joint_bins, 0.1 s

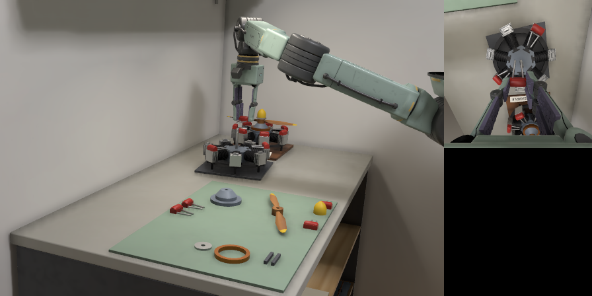R joints -21 110 88 76 71 97 -140, 783 -183 162, 0 0 -100, 100 -10 0, 29. Torso joints 617. Base. Camera 260 1296 442, 36 -90 -24, -92 -38 5

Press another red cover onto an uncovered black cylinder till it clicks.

136 126 131 124 130 126 125 37 128 128 128 128
